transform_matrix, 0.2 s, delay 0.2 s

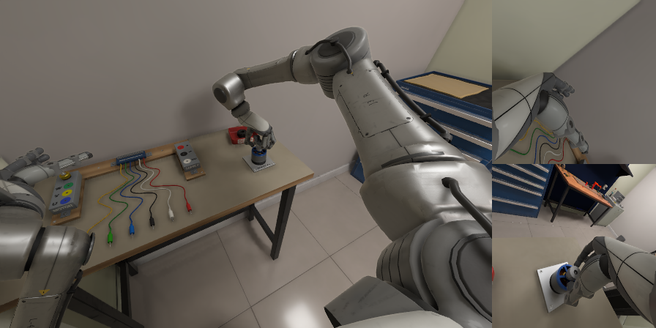R 634 -349 72, 1 0 -100, -75 -66 -1, 20, tips 16 25 122, 17 76 124, 7 47 77, -11 45 68. L 616 171 238, 81 -58 -9, -57 -81 15, 104, tips 9 10 133, 25 -112 135, 7 -113 135, -11 -113 131. Base. Head -27 41. Camera 131 -39 510, 67 -34 -66, -45 -89 0
right matrix: 0.665 -0.747 0.005 0.634 -0.747 -0.665 0.005 -0.349 0.000 -0.007 -1.000 0.072; gripper: 0.020; thumb: 0.016 0.025 0.122; index: 0.017 0.076 0.124; middle: 0.007 0.047 0.077; ring: -0.011 0.045 0.068
left matrix: 0.158 -0.568 0.808 0.616 0.075 -0.809 -0.583 0.171 0.985 0.153 -0.085 0.238; gripper: 0.104; thumb: 0.009 0.010 0.133; index: 0.025 -0.112 0.135; middle: 0.007 -0.113 0.135; ring: -0.011 -0.113 0.131
base: 0.000 0.000 0.000
head: -0.471 0.719

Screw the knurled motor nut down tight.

right matrix: 1.000 -0.016 -0.002 0.634 -0.016 -1.000 -0.001 -0.350 -0.002 0.001 -1.000 0.073; thumb: 0.015 0.025 0.122; index: 0.018 0.076 0.123; middle: 0.007 0.047 0.080; ring: -0.011 0.043 0.071
left matrix: 0.157 -0.568 0.808 0.616 0.075 -0.809 -0.583 0.171 0.985 0.152 -0.085 0.238
